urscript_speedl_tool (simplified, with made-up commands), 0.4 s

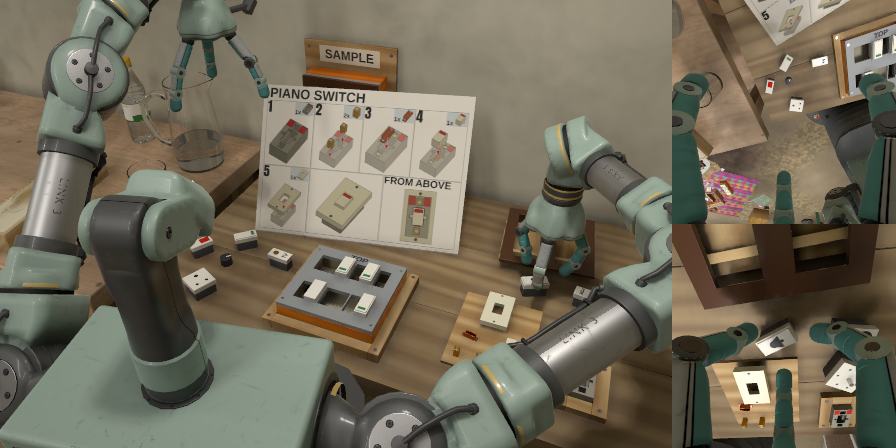R 333 651 733, -1 100 0, 51 0 -86, 56, tips 0 -36 147, 31 18 147, -31 18 146. L -215 366 895, 0 100 0, 97 0 -23, 142, tips 0 82 147, 71 -41 147, -71 -41 147. Base. Camera 707, -2 59 80, 100 4 0

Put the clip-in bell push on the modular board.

right: speedl(in_tool([-0.002, -0.002, 0.002, 0.00, 0.00, 0.00]), a=5)
right: rq_move(154)
right: set_thumb([0.000, 0.000, 0.000])
right: set_index([0.000, 0.000, 0.000])
right: set_middle([0.000, 0.000, 0.000])
left: speedl(in_tool([0.000, -0.001, 0.000, 0.00, 0.00, 0.00]), a=5)
left: rq_move(0)
left: set_thumb([0.000, 0.000, 0.000])
left: set_index([0.000, 0.000, 0.000])
left: set_middle([0.000, 0.000, 0.000])
set_base([0.000, 0.000, 0.000])
